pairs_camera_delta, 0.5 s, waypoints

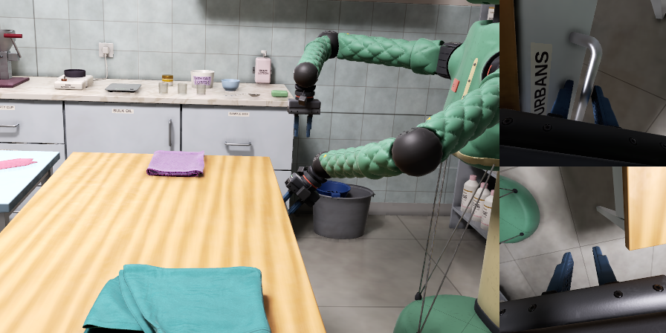R 187 -118 2098, -4 96 28, -100 -2 -7, 31. L 106 145 1921, -67 72 18, 74 63 22, 30. Base. Camera 1375, 4 -96 -28

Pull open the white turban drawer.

R: position x=+0 y=+0 z=+0 | L: position x=+0 y=+0 z=+0 grip=-30
